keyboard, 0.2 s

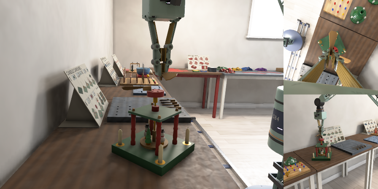R 68 74 709, 2 100 -2, -96 1 -29, 7. Camera 381, 1 22 97, 100 -3 0

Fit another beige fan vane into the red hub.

> a4 f16 s10 q3 x7
